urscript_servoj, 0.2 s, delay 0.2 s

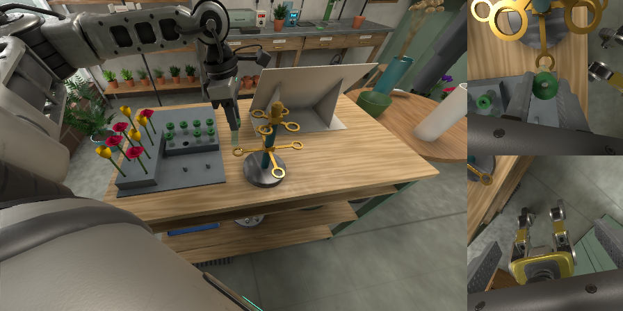R joints 144 30 -104 101 -42 97 -112, 327 -96 422, 0 0 -100, 0 -100 0, 110. L joints 101 60 -91 113 -79 84 -16, 417 213 222, 8 -19 -98, -93 -36 0, 27. Torso joints 474. Base. Head 30 48. Camera 108 39 485, 58 33 -74, 50 -87 0
servoj([2.5204, 0.5269, -1.8073, 1.7653, -0.7299, 1.6908, -1.9507]) # right
rq_move(0) # right
servoj([1.7587, 1.0495, -1.5959, 1.9672, -1.3745, 1.4588, -0.2771]) # left
rq_move(192) # left
set_torso([0.474])
set_base([0.000, 0.000, 0.0000])
set_head([0.5229, 0.8380])

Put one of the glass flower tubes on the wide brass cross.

servoj([1.7390, 1.0175, -1.6043, 1.9817, -1.4042, 1.4307, -0.2208]) # left
rq_move(252) # left
